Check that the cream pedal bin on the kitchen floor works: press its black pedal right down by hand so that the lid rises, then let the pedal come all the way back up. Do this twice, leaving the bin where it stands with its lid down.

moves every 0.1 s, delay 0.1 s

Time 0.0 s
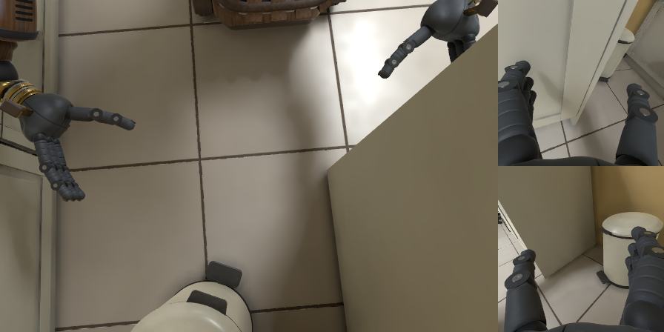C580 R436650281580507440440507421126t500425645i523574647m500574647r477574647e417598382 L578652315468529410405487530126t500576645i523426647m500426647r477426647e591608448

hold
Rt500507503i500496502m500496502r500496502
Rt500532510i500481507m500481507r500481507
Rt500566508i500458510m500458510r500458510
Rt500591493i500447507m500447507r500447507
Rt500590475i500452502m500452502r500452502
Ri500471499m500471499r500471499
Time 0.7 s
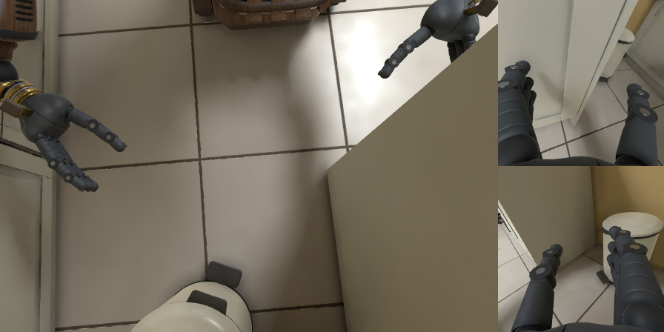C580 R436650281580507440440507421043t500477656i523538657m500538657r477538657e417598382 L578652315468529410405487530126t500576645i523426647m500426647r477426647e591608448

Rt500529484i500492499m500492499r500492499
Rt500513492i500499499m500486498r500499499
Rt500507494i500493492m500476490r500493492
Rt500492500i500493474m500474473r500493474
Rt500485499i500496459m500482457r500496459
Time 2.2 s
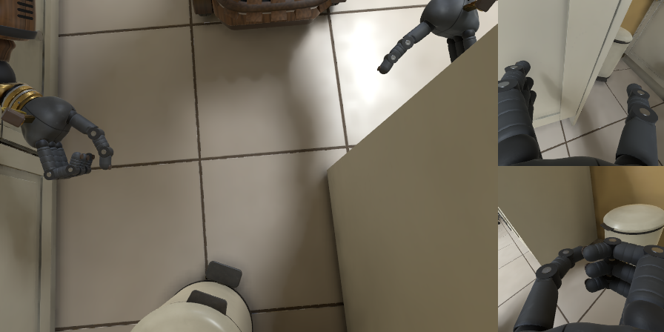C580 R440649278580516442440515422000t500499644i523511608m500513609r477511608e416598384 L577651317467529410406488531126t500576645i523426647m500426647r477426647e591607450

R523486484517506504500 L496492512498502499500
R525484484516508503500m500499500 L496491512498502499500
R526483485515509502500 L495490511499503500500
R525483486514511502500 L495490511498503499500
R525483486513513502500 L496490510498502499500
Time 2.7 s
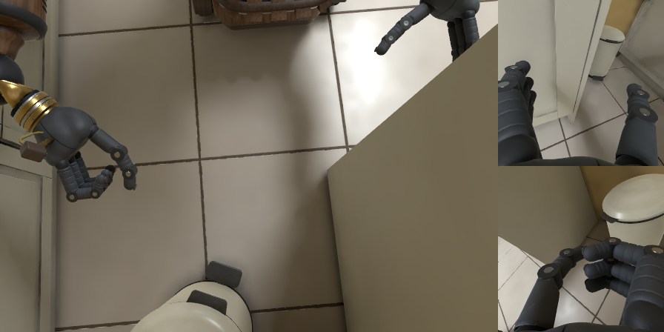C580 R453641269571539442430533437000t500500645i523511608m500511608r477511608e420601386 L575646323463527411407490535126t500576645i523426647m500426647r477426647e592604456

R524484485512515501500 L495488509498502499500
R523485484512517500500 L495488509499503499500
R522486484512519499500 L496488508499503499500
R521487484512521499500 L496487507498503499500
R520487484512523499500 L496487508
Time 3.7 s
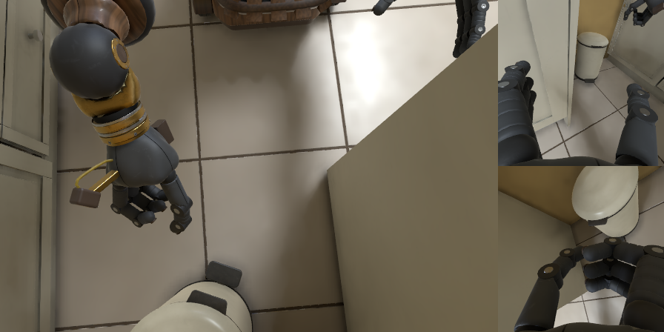C580 R475627252524568431415549519000t500500645i523512608m500511608r477511608e455605376 L570633332456523413410497544126t500576645i523426647m500426647r477426647e598598465

R513489497506520499500 L497489503499502500500
R511490499505516499500 L497491502499502500500
R507493500504510500500 L499494501
hold
hold
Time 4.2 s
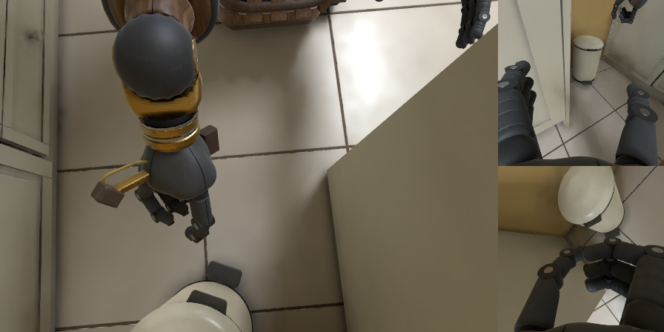C580 R481621251502576435428546551000t500500645i523512608m500511608r477511608e471601371 L569627333454522414412498547126t500576645i523426647m500426647r477426647e600597467

hold
hold
R500501500 L500501500
R500503500e500503500 L499503500e499504500
R500506500e500507500 L499506500e499507500
R500509500e500510500 L500509500e501510500
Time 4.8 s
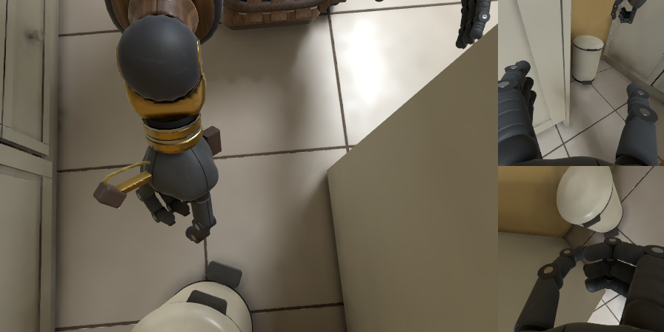C580 R481622251502576435428546552000t500500645i523511608m500511608r477511608e472602371 L568628333454522414412498547126t500576645i523426647m500426647r477426647e600597467

R500512500e500513500 L500512500e501513500
R500516500e500517500 L500515500e501516500
R500518500e500519500 L500518500e501519500
R500521500e500521501 L500521500e500520500
R500523500e500521501 L500524500e498521500
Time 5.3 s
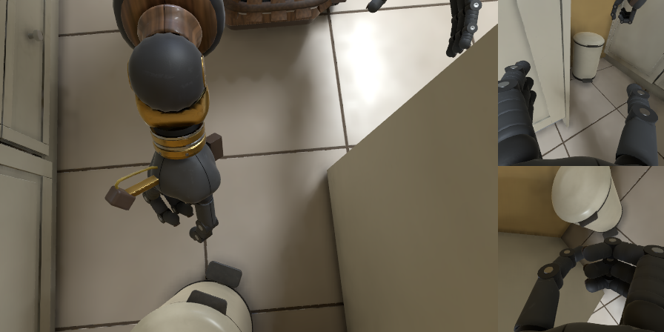C580 R481630251502576435428546552000t500500645i523512608m500511608r477511608e472610371 L568636333454522414412498547126t500576645i523426647m500426647r477426647e600605467

R500525500e500521502 L500525500e497521500
R500523500e500520501 L500523501e499520500
R500520501e500520501 L500520501e500519500
R500518501e500520500 L500518500e501519500
R500518500e500520500 L500518500e501520500
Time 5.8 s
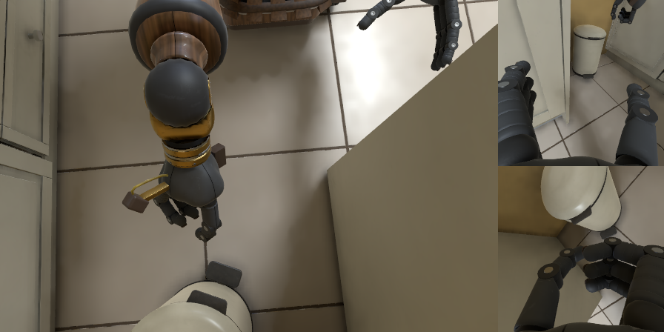C580 R481643251502576435428546552000t500500645i523512608m500511608r477511608e472621371 L568649333454522414412498547126t500576645i523426647m500426647r477426647e599617467

R500519500e500520500 L500520500e500520500
R500520500e500520500 L500521500e500520500
R500519500e500520500 L500519500e501520500
R500519500e500520500 L500519500e501520500
R500519500e500520500 L500519500e500520500
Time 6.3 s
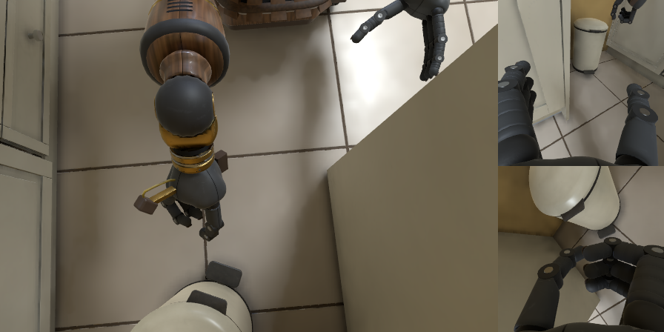C580 R481654251502576435428546552000t500500645i523512608m500511608r477511608e472632371 L568660333454522414412498547126t500576645i523426647m500426647r477426647e599628467

R500520500e500520500 L500520500e500520500
R500520500e500520500 L500520500e500520500
R500519500e500520500 L500519500e500520500
R500519500e500520500 L500519500e501520500
R500520500e500520500 L500521500e500520500
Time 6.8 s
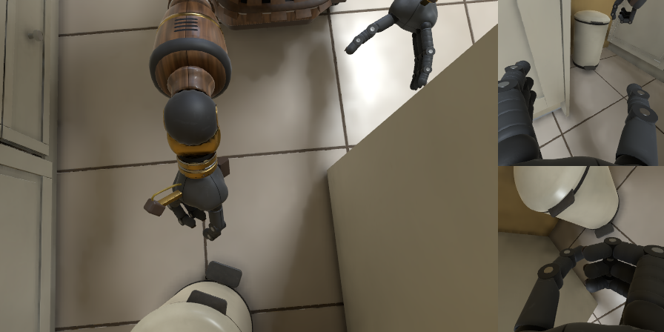C580 R481667251502576435428546552000t500500645i523511608m500511608r477511608e472646371 L568672333454522414412498547126t500576645i523426647m500426647r477426647e599642467

R500520500e500520500 L500520500e500520500
R500519500e500520500 L500519500e501520500
R500520500e500521500 L500520501e500520500
R500520500e500521500 L500520501e500520500
R500519500e500520500 L500519500e501520500
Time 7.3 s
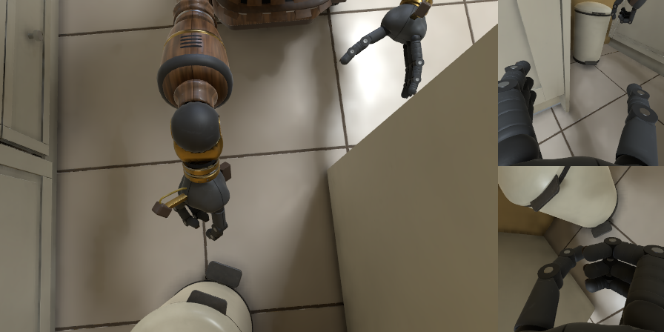C580 R481677251502576435428546552000t500500645i523512608m500511608r477511608e472655371 L568683333454522414412498547126t500576645i523426647m500426647r477426647e599651467

R500520500e500520501 L500520500e500520500
R500520500e500520501 L500520500e500520500
R500520501e500520501 L500520500e500520500
R500519500e500520500 L500519500e500520500
R500519500e500520500 L500519500e500520500
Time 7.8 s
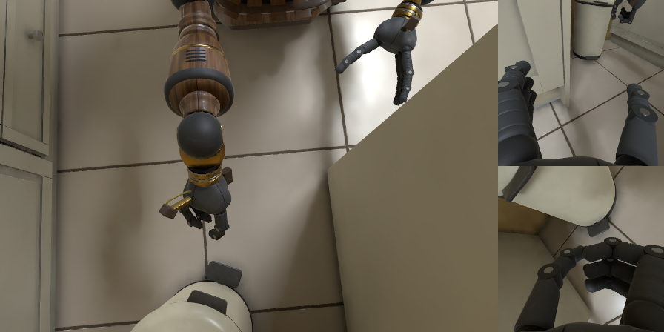C580 R481689251502576435428546552000t500500645i523512608m500511608r477511608e472666371 L568694333454522414412498547126t500576645i523426647m500426647r477426647e599662467

R500520500e500520500 L500520500e500520500
R500520500e500520500 L500520500e500520500
R500519500e500520500 L500519500e500520500
R500518500e500520500 L500518500e501520500
R500519500e500520500 L500519500e501520500
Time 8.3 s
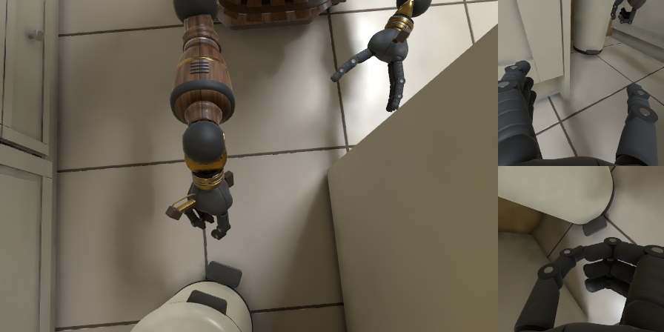C580 R481700251502576435428546552000t500500645i523512608m500511608r477511608e472678371 L568705333454522414412498547126t500576645i523426647m500426647r477426647e599674467

R500520500e500520500 L500520500e500520500
R500519500e500520501 L500520500e500520500
R500519500e500520500 L500520500e500520500
R500520500e500520500 L500520500e500520500
R500519500e500520500 L500519500e500520500
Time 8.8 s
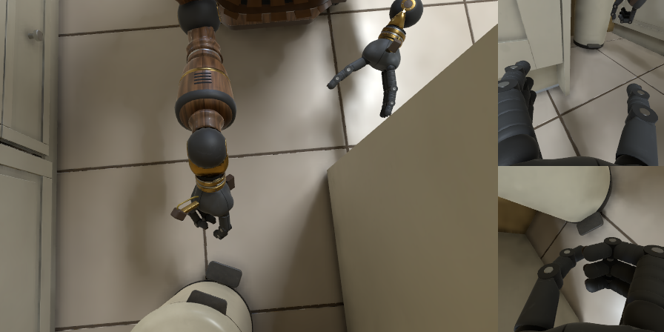C580 R481711251502576435428546552000t500500645i523512608m500511608r477511608e472689371 L568717333454522414412498547126t500576645i523426647m500426647r477426647e599685467

R500517500e500520500 L500517500e501519501
R500515500e500519499 L500515500e503518501
R500512500e501516499 L500512500e503515501
R500508500e500511500 L500508500e501510501
R500505500e500506500 L500505500e500506500
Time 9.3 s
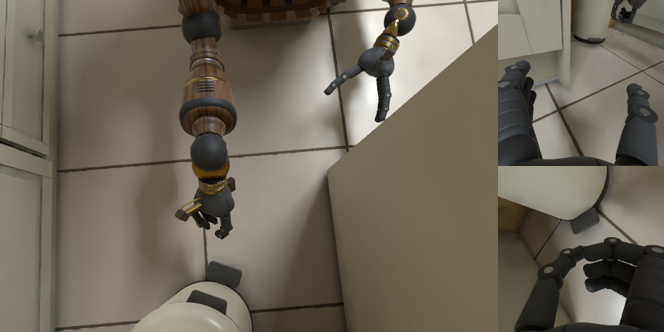C580 R481720251502576435428546552000t500500645i523512608m500511608r477511608e472700371 L568726333454522414412498547126t500576645i523426647m500426647r477426647e600695467

hold
hold
hold
R500503500 L500503500
R500509500e500509501 L500509500e499509500
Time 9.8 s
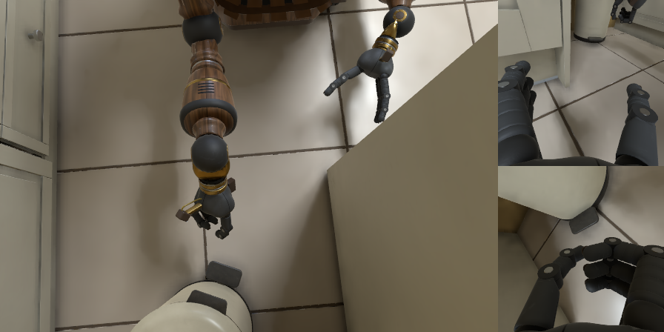C580 R481721251502576435428546552000t500500645i523512608m500511608r477511608e472701370 L568727333454522414412498547126t500576645i523426647m500426647r477426647e600697467

R500516500e500518500 L500516500e500517500
R500520501e500522500 L500520500e501521500
R500518500e500520500 L500518500e501519500
R500513500e500514500 L500513500e500514500
R500505500
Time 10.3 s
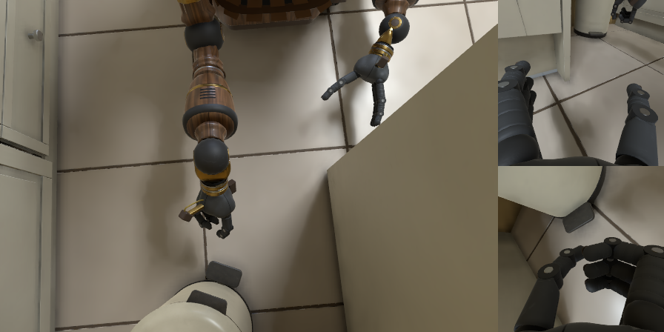C580 R481730251502576435428546552000t500500645i523511608m500511608r477511608e472709371 L568736333454522414412498547126t500576645i523426647m500426647r477426647e600705467

hold
hold
hold
hold
R500504487
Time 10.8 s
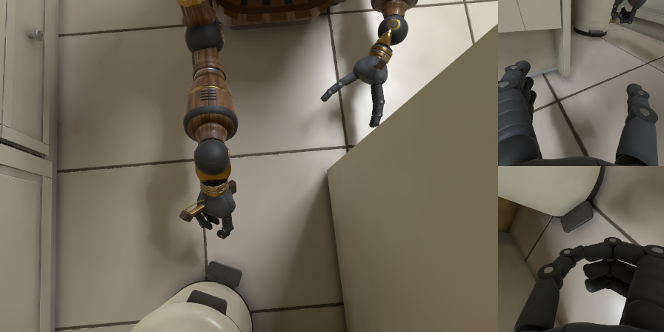C580 R482731251502576435428546552000t500500645i523511608m500511608r477511608e472711371 L568737333454522414412498547126t500576645i523426647m500426647r477426647e600706467

R501508473
R501510466
R502513463
R502517462
R501519465
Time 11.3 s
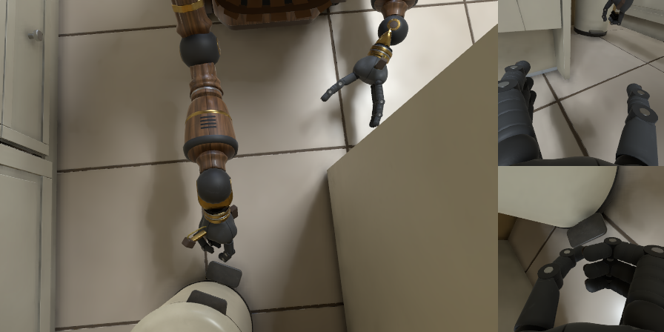C580 R482737234502576435428546552000t500500645i523511608m500511608r477511608e470703359 L568737333454522414412498547126t500576645i523426647m500426647r477426647e600706467

R501522476
R501523486
R500521494
R500517499
R500515500
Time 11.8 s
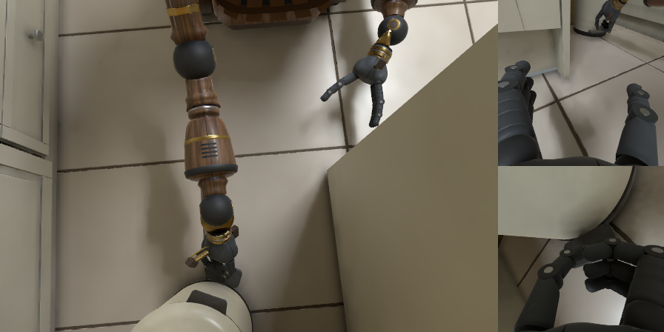C580 R482750225502576435428546552000t500500645i523512608m500511608r477511608e469692347 L568737333453522414412498547126t500576645i523426647m500426647r477426647e600706467

R501514500
R501514500
R501519502
R500523503
R499525504
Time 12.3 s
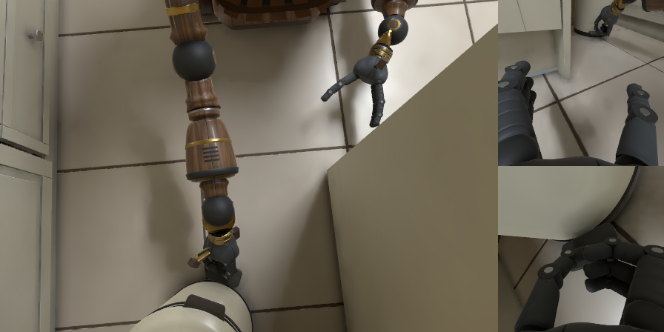C580 R483753224502575434428547551000t500502643i523512608m500511608r477511608e469691345 L569737333454522414412498547126t500576645i523426647m500426647r477426647e600706467

R498525505
R498523505t500496504
R498519505t500496504
Rt500496504
Rt500496503
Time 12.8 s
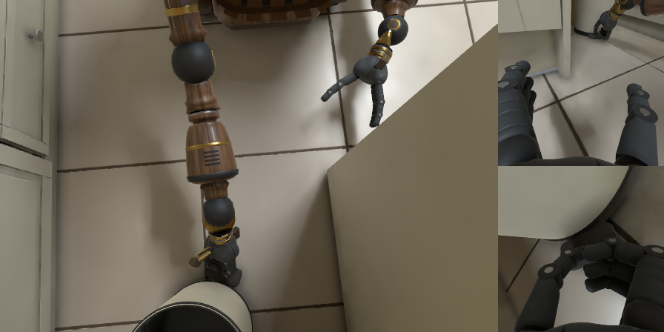C580 R483758224502575434428546551000t500501644i523512608m500511608r477511608e469689343 L569737333454522414412498547126t500576645i523426647m500426647r477426647e600706467

Rt500496503
R500508503
R500510503
R500511502
R500513502t500495503
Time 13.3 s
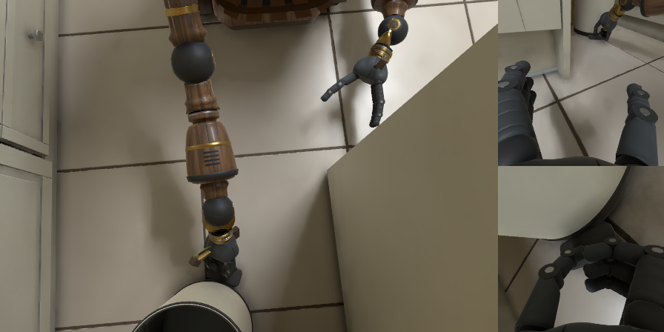C580 R483758224502575434428547551000t500501645i523512608m500511608r477511608e469689343 L568737333454522414412498547126t500576645i523426647m500426647r477426647e600706467

R500514503
hold
Rt500493504
hold
Rt500492504
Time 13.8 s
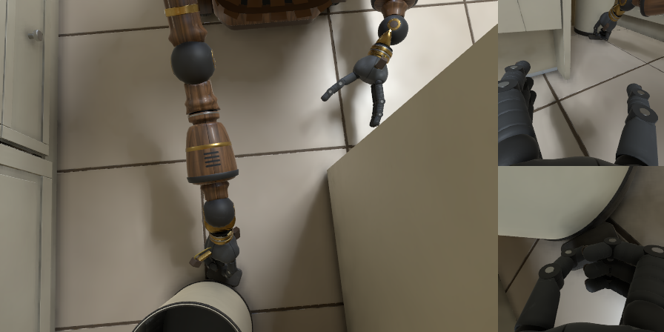C580 R483758224502575434428547551000t500502644i523511608m500511608r477511608e469688343 L569737333454522414412498547126t500576645i523426647m500426647r477426647e600706467

R500513505t500491505 L500501500
R499508504 L499501500
R500503504t500491505
R500498503
R501493501
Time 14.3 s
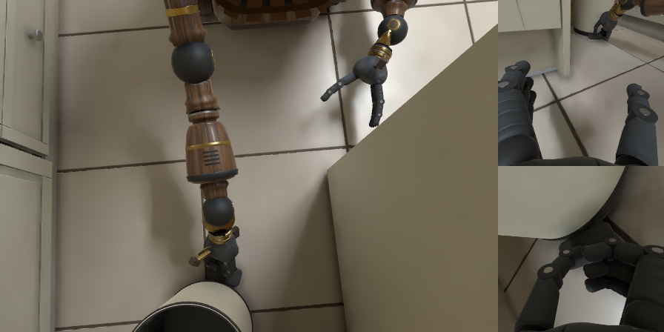C580 R483758225502576435428546552000t500495648i523512608m500511608r477511608e469690344 L568737333454522414412498547126t500576645i523426647m500426647r477426647e600707467

R501490500 L500499500
R501492500 L501499500
R501493500t500502500
R501493500t500503499
R500493500t500504498
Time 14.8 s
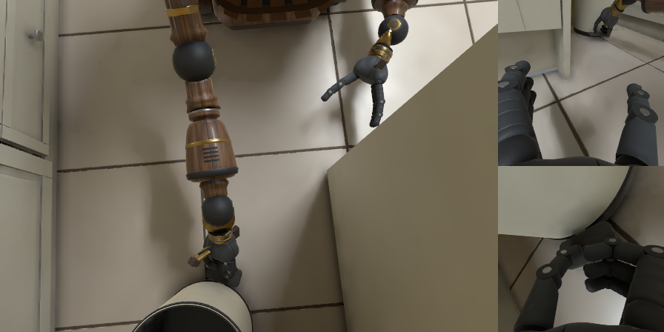C580 R483754225502576435428546552000t500494649i523511608m500511608r477511608e469691345 L569737333453522414412498547126t500576645i523426647m500426647r477426647e601706467

R499494500t500504498
R500493500t500504498
R500493501t500503498 L499500500
R500493500t500503498
R500493500 L500500500
